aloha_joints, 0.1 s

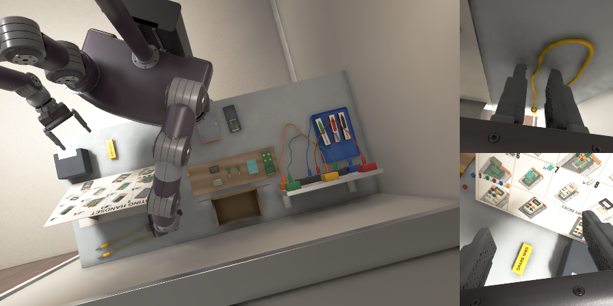R joints 58 8 56 128 -95 -49 147, 264 -195 288, 53 57 -63, 82 -52 23, 94. L joints 3 84 16 66 -79 -31 23, 542 102 24, 33 -49 -81, 83 55 1, 23. Torso joints 931. Base. Camera 258 369 1396, -8 -1 -100, -28 96 1
[0.055, 1.460, 0.286, 1.150, -1.382, -0.540, 0.408, 0.25, 1.006, 0.131, 0.978, 2.241, -1.650, -0.857, 2.573, 1.00, 0.931, 0.000, 0.000, 0.000]

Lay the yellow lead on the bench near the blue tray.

[0.055, 1.482, 0.280, 1.132, -1.384, -0.540, 0.410, 0.25, 1.006, 0.131, 0.978, 2.242, -1.650, -0.857, 2.573, 1.00, 0.931, 0.000, 0.000, 0.000]
